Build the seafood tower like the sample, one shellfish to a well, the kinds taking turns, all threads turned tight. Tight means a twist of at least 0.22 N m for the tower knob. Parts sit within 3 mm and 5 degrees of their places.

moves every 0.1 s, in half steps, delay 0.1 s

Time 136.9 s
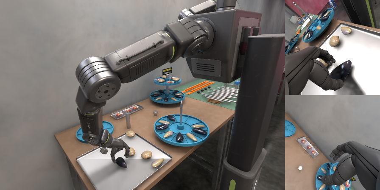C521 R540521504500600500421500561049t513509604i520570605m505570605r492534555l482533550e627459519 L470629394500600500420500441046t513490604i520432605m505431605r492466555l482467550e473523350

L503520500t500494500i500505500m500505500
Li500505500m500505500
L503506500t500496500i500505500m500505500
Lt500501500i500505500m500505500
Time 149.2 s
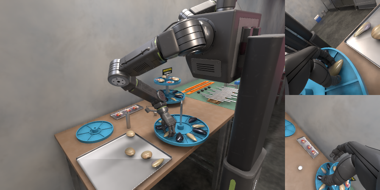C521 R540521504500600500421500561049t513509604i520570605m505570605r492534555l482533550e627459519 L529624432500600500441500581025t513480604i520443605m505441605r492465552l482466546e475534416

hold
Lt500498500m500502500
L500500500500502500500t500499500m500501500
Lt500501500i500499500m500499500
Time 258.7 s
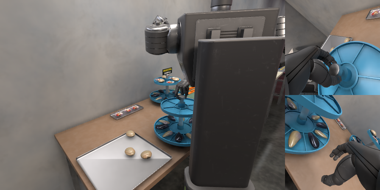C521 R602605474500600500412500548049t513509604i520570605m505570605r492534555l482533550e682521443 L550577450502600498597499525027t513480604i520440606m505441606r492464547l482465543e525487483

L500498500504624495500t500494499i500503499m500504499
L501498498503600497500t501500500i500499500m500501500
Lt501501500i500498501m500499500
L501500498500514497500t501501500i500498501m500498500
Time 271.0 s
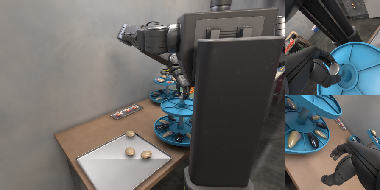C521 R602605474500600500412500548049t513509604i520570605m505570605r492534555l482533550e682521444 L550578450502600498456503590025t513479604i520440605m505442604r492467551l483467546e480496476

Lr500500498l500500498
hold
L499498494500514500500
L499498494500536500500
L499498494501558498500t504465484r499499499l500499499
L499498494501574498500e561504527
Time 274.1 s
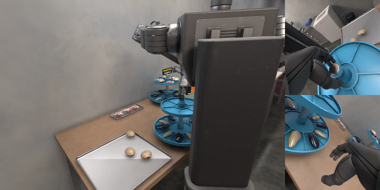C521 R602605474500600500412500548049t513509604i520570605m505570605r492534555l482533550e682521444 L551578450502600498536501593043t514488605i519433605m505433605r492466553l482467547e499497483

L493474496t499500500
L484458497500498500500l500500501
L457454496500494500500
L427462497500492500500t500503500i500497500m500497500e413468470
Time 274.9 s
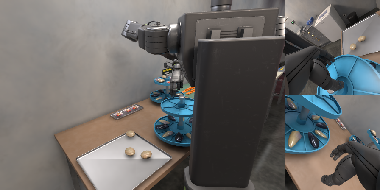C521 R602605474500600500412500548049t513509604i520570605m505570605r492534555l482533550e682521444 L537571450502600499530501595054t512494605i520427606m505427605r492466555l482467550e483491477

L361568493500482503500e381526418
L363574494500482503500e395532414
L366580494500482503500e399544405
L369584493500482503500e408552401
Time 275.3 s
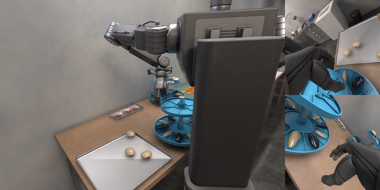C521 R601605474500600500412500548049t513509604i520570605m505570605r492534555l482533550e682521444 L516581449502600499521501598058t513496605i520425606m505426605r492466555l482467550e463495465

L371590493500482503500e420562396
L374594493502482504500e435560403
L379602494502484504500e452560417
L386608494502484504500e469558436
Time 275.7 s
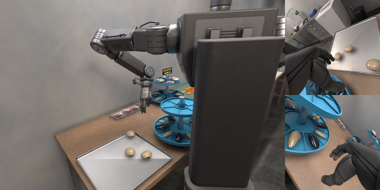C521 R601605474500600500412500548049t513509604i520570605m505570605r492534555l482533550e682521444 L497594449502600499511501599058t513496605i520425606m505426605r492466555l482467550e450503449

L401612494502484504500e486558460
L419610495502484504500e498554480
L444600496503488503500e508550499
L464584497502490501500e514544509
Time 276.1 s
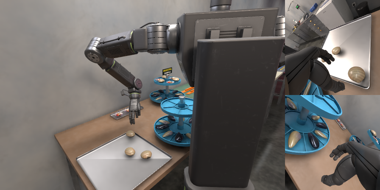C521 R601605474500600500412500548049t513509604i520570605m505570605r492534555l482533550e682521444 L480611449501600499502501600058t513496605i520425606m505426605r492466555l482467550e447512441

L483554496
L494528498
L500510497
hold
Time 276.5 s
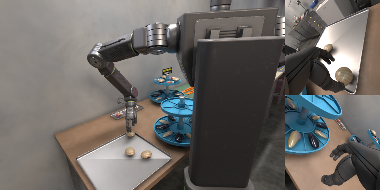C521 R601605474500600500412500548049t513509604i520570605m505570605r492534555l482533550e682521444 L476622448501600499498501600058t513496605i520425606m505426605r492466555l482467550e448518442

L500500497502500501500
hold
hold
L503514500
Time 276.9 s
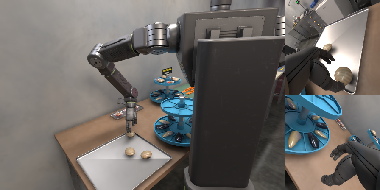C521 R601605474500600500412500548049t513509604i520570605m505570605r492534555l482533550e682521444 L476622448500600500498500600058t513496605i520425606m505426605r492466555l482467550e448518442

L503530500e511528506
L503544500
L501546498
L501540498
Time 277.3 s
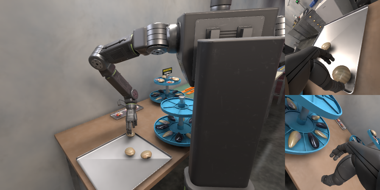C521 R601605474500600500412500548049t513509604i520570605m505570605r492534555l482533550e682521444 L476626448500600500497500600058t513496605i520425606m505426605r492466555l482467550e450521443

L501532498t500498500i500502500m500503500
L501520498t500495500i500504500m500505500
L501512498
Lt500496500i500504500m500505500
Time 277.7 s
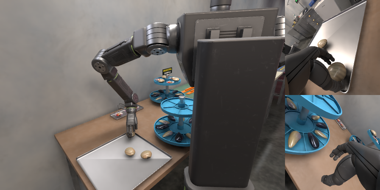C521 R601605474500600500412500548049t513509604i520570605m505570605r492534555l482533550e682521444 L476631449500600500497500600054t513494605i519427605m505428605r492466555l482467550e452525445

Lt500496500i500504500m500505500
Lt500501500i500505500m501500500
Li500505500
Li500505500m500499500
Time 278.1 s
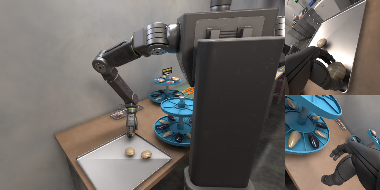C521 R601605474500600500412500548049t513509604i520570605m505570605r492534555l482533550e682521444 L476632449500600500497500600048t513492605i519432606m505431605r492466555l482467550e452526445

Li500505500
L500496497t500496500i500501500m500502500
L500488497t500490499i500502499m500504499r500500498l500500499
L500470497t501485499i500504499m500506499l500500498
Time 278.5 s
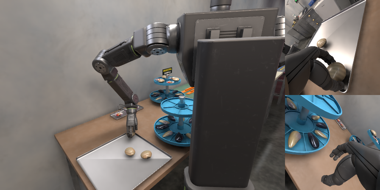C521 R601605474500600500412500548049t513509604i520570605m505570605r492534555l482533550e682521444 L476632449500600500497500600048t513494605i520436606m505430605r492466555l482467550e452526445

L501450498t501488499r500500497l501500498
L501418498500498500500t501488499i499508499m500507499l501500498
L503390497500496500500m500508499r500500498l501499498
L508368496500494500500r500500498
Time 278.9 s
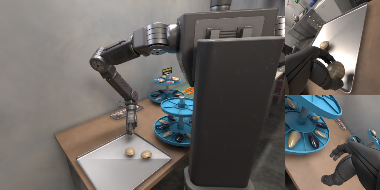C521 R601605474500600500412500548049t513509604i520570605m505570605r492534555l482533550e682521444 L476626449500600500497500600044t513490604i520436605m505432605r492466553l483467548e449522443

L518356497500492500500t501488499m500506499r500500498l500500498
L541356494500492500500
L565364493500492500500t500487499r500500498l500500498e483452470
L594384492498492499500
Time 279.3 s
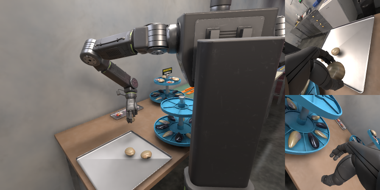C521 R601605474500600500412500548049t513509604i520570605m505570605r492534555l482533550e682521444 L478605448500600501494499600043t513491605i520436605m505433605r492466550l482467545e443512432

L617402490497492500500
L632418487497492500500r500499498l500499499
L641428486497492500500
L644432486498492499500e547490600
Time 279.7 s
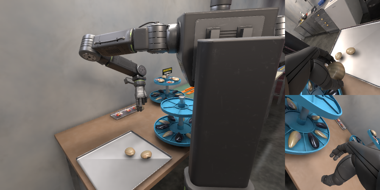C521 R601605474500600500412500548049t513509604i520570605m505570605r492534555l482533550e682521444 L494589448500600501490499599043t513491605i520436605m505433605r492466549l482466544e443508435

L646434485498492499500e563484616
L646434485498492499500e578478623
L646436485498492499500r499499499l500499499e587480621
L646436485498492499500e601484616
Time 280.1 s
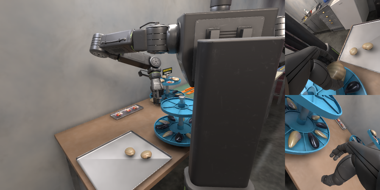C521 R601605474500600500412500548049t513509604i520570605m505570605r492534555l482533550e682521444 L516578446500600500486499599043t513491605i520436605m505433605r492465548l482466543e451506451

L648436484500492497500e612484610
L648434484500492497500e621482602
L648438484500492497500e630478593
L645450484498492499500
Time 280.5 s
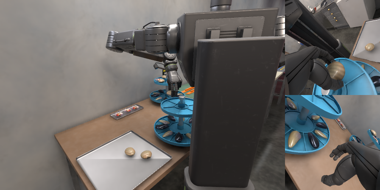C521 R602605474500600500412500548049t513509604i520570605m505570605r492534555l482533550e682521444 L538569445499600501482499598043t513491605i520436605m505433605r491465547l482465542e467503469

L639472485498492499500e635508566
L617514487498492499500
L590556488500492497500
L556590492500492497500
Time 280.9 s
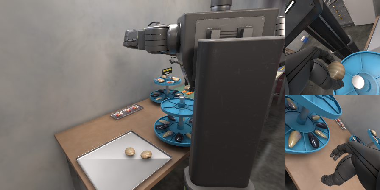C521 R602605474500600500412500548049t513509604i520570605m505570605r492534555l482533550e682521444 L560563443499600500478499598043t513491605i520436605m505433605r491465547l482465542e488503480

L528604494
L511596496500494497500
L503578497
L500548497
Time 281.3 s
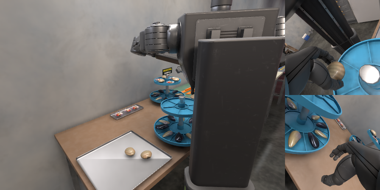C521 R602605474500600500412500548049t513509604i520570605m505570605r492534555l482533550e682521444 L567578443499600500475500597043t512491605i520436605m505433605r491465547l482465542e495513482

L500524497
hold
hold
hold
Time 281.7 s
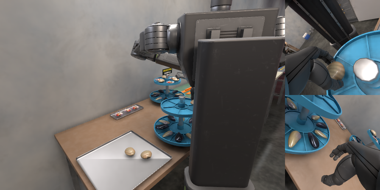C521 R602605474500600500412500548049t513509604i520570605m505570605r492534555l482533550e682521444 L567584443500600500474500596043t513491605i520436605m505433605r491465547l482465542e496517481

hold
L497508497500498500500e503500500
L497518497t501490499i500505499m500504499e500502500
L497520497t500497500i500502500m500502500e503504500
L497516497t500501500i500499500m500499500e501508498
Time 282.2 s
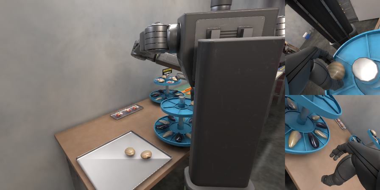C521 R602605474500600500412500548049t513509604i520570605m505570605r492534555l482533550e682521444 L567585442500600500473500596044t513491605i520436605m505433605r491465547l482465542e496517481

L498510499t500501500m500499500
L498506499t500501500i500498500m500498500
Lt500502500i500497500m500497500
L500498497t500503500i500496500m500497500
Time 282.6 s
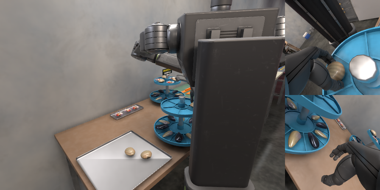C521 R602605474500600500412500548049t513509604i520570605m505570605r492534555l482533550e682521444 L567587443500600500473500596048t513493605i520434605m505431605r491465547l482465542e496518481

L500494497t500502500
L498488496500498500500t500501500i500496500r500500501l500500501
L496472499500496500500t500499500r500501505l500502504
L493454502500490500500r500501504l500501503
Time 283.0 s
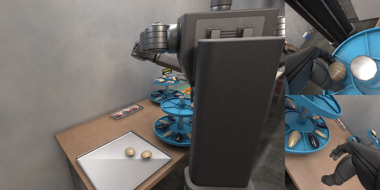C521 R602605474500600500412500548049t513509604i520570605m505570605r492534555l482533550e682521444 L567586442500600500472500596053t512495605i520430605m505429605r491465547l482465543e496518481

L486430511500474500500i500499500l501502505
L475416524501460498500t500502500i500496500m500496500r500502503
L455416546500446500500t500507500i500491500m500491500l501501503e393440467
L438430566500438500500t500507500r500501502e378444450
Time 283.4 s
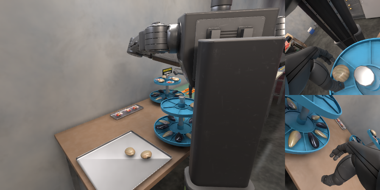C521 R602605474500600500412500548049t513509604i520570605m505570605r492534555l482533550e682521444 L565576445500600500459500591056t512495605i520427605m505426605r491467552l482467548e490513480

L420456585500430500500r500500502l500500501
L410480597500426500500l500500501
L404504605500424500500r500499501
L400520610500424500500r500499501
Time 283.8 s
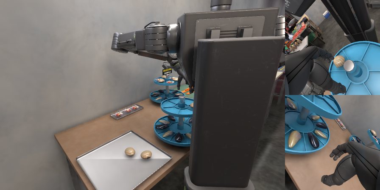C521 R602605474500600500412500548049t513509604i520570605m505570605r492534555l482533550e682521444 L553569458500600500429500571069t512501605i520420605m505420605r491467555l482467550e471506471

L400534610500422500500
L401544608500422500500e432508422
L403552606500420500500e448504434
L403556606502420501500e459508443
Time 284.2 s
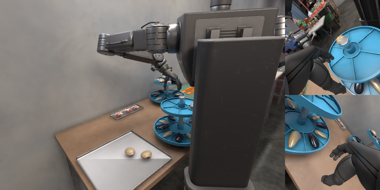C521 R602605474500600500412500548049t513509604i520570605m505570605r492534555l482533550e682521444 L538574475501600499407501536069t512502605i520420605m505420605r492466555l482467550e455506456

L404560605502420501500e471514456
L405564603502422501500e480512468
L406566602502422501500
L406568602502422501500
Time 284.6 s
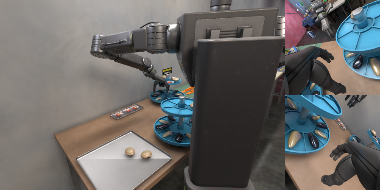C521 R601605474500600500412500548049t513509604i520570605m505570605r492534555l482533550e682521444 L523583491502600499400502494069t512502605i520420605m505420605r492466555l482467550e450508448

L406570602502420501500
L408570603503420500500
L409570602503420500500
L411570603502422501500
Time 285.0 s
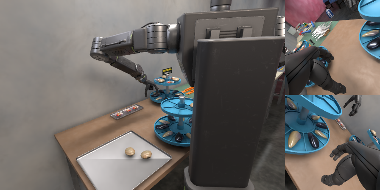C521 R601605474500600500412500548049t513509604i520570605m505570605r492534555l482533550e682521444 L509594507502600500412501453069t512502605i520420605m505420605r492466555l482467550e450511447

L412572601502422501500e534520543
L412572601502420501500
L412576601503420503500
L413576600503422503500
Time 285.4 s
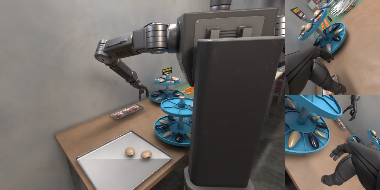C521 R601605474500600500412500548049t513509604i520570605m505570605r492534555l482533550e682521444 L494605523502600500439501421069t512502605i520420605m505420605r492466555l482467550e454514452

L419572596503426503500
L425568589503432503500
L441560576504444501500
L456552557504456501500
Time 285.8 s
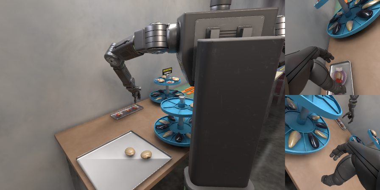C521 R601605474500600500412500548049t513509604i520570605m505570605r492534555l482533550e682521444 L481617537501600500474501403069t512502605i520420605m505420605r492466555l482467550e463519462

L475538534
L487522515502486501500
L498510506
hold
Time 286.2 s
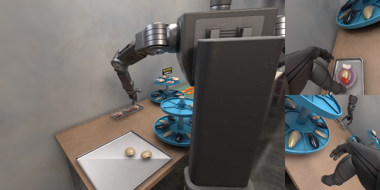C521 R601605474500600500412500548049t513509604i520570605m505570605r492534555l482533550e682521444 L477622543501600502489502401069t512502605i520420605m505420605r492466555l482467550e471528465

hold
hold
L505514497
L507530495502498501500
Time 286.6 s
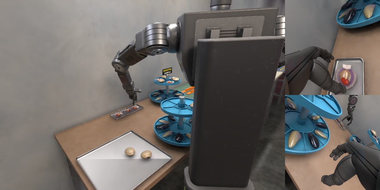C521 R601605474500600500412500548049t513509604i520570605m505570605r492534555l482533550e682521444 L477623544501600502490502401069t512502605i520420605m505420605r492466555l482467550e471529465

L507544495
L505548497
L504542495
L501534493
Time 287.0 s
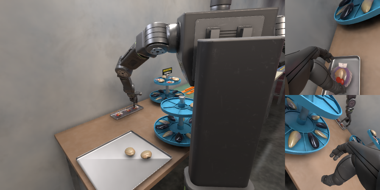C521 R601605474500600500412500548049t513509604i520570605m505570605r492534555l482533550e682521444 L478629544500600502490502401069t512502605i520420605m505420605r492466555l482467550e475536464

L498522493
L499514494t500498500i500503500m500503500
L500506497500500500500t500492500i500509500m500509500
L503500497t500489500i500512500m500512500
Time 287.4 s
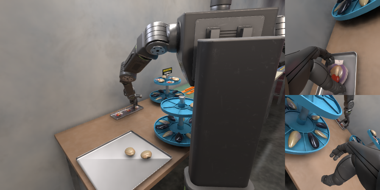C521 R601605474500600500412500548049t513509604i520570605m505570605r492534555l482533550e682521444 L477633543500600502490502400066t512500605i520422605m505421605r492466555l482467550e479542462

Lt500498500i500501500m500501500
Lt500497500i500501500m499500500r500500499l500500499
Lm500499500r500500498l500500498
L500494497t500496500i500503500m500502500
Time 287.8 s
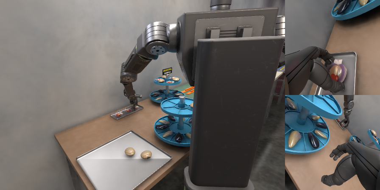C521 R601605474500600500412500548049t513509604i520570605m505570605r492534555l482533550e682521444 L478633543500600502490502401056t512495605i520427605m505426605r492466555l482467550e480543462

L503480497500502500500r500500498l501499498
L505462491500508500500m500502500
L512440479500526500500t500496500m500502500r500499498
L520424462500544500500l500500499e414432476
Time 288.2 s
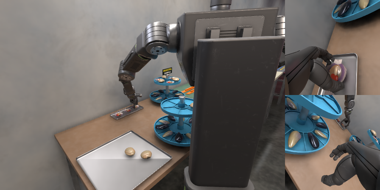C521 R602605474500600500412500548049t513509604i520570605m505570605r492534555l482533550e682521444 L478631543500600502488502401055t512495605i520427605m505427605r492466553l482467547e477541462

L532410441500564500500i499503500
L546402424500578500500
L558398410500588500500
L564400403500592500500
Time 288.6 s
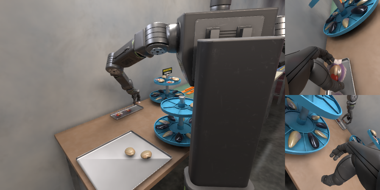C521 R601605474500600500412500548049t513509604i520570605m505570605r492534555l482533550e682521444 L482618535500600502457502410054t512494605i520428605m505428605r492465551l482467547e463530457

L568406398498594499500
L569412394498594499500
L571418390500596497500e465464467
L573422389500596497500
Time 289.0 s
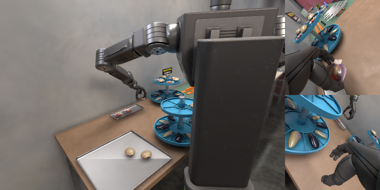C521 R601605474500600500412500548049t513509604i520570605m505570605r492534555l482533550e682521444 L493604520500600501420501440054t512494605i520428605m505428605r492465551l482467547e453524447

L572426386500596497500
L574430385498594499500
L574432385498594499500
L574436385498594499500
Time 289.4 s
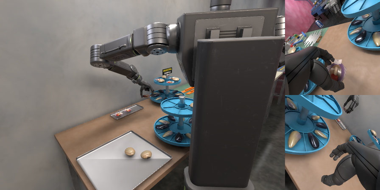C521 R601605474500600500412500548049t513509604i520570605m505570605r492534555l482533550e682521444 L504593503501600501401501486054t512494605i520428605m505428605r492465551l482467547e449518443

L575438383498594499500
L575442383498596499500
L576446381497596500500
L576450381497594500500e522500539
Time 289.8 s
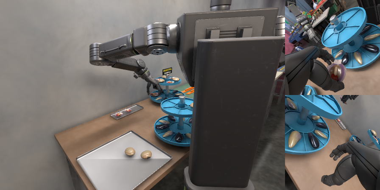C521 R601605474500600500412500548049t513509604i520570605m505570605r492534555l482533550e682521444 L514585487501600500404501529054t512494605i520428605m505428605r492465551l482467547e448516443

L576460379497594500500e530506548
L575474380498590499500e540512556
L567498392498584499500e548512565
L558518410498572499500e554506570
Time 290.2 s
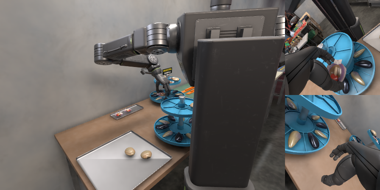C521 R601605474500600500412500548049t513509604i520570605m505570605r492534555l482533550e682521444 L527579467501600499434501575054t512494605i520428605m505428605r492465551l482467547e452517449

L539534436498556499500e550502562
L523540462500540500500
L511530480500524500500
hold
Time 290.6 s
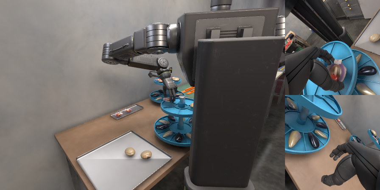C521 R602605474500600500412500548049t513509604i520570605m505570605r492534555l482533550e682521444 L533584458501600499459501591054t512494605i520428605m505428605r492465551l482467547e459518458

hold
hold
hold
hold
hold
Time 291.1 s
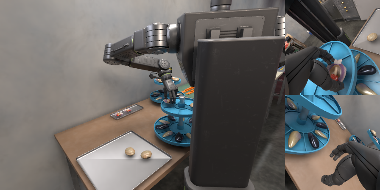C521 R602605474500600500412500548049t513509604i520570605m505570605r492534555l482533550e682521444 L534585457501600499462501592054t512494605i520428605m505428605r492465551l482467547e461519460

hold
L501498498
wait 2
L498506499500504500500
L494512498500506500500e505496507
L494512498e504490508
L496508499t501497500i501502500e505488509
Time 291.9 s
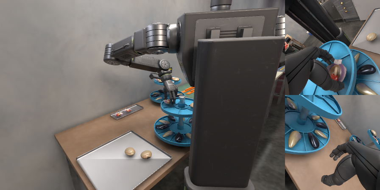C521 R602605474500600500412500548049t513509604i520570605m505570605r492534555l482533550e682521444 L533586457501600499464502593054t512494605i520428605m505428605r492465551l482467547e461519460

Lt500499500i500501500m500501500e504488508
L500502497t500501500i500499500m500499500
Lt500501500i499498500m500498500
Lt500502500i500498500m500497500
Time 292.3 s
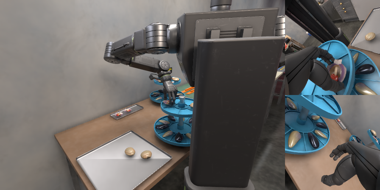C521 R602605474500600500412500548049t513509604i520570605m505570605r492534555l482533550e682521444 L533587457501600499464502593055t512495605i520427605m505427605r492465551l482467547e462517461

Lt500503500i500497500m500497500
Lt500502500
Lr500500502l500500501
Lm500499500r500501502
L500496497r500501503l500500501
L498488499r500500502l500500501
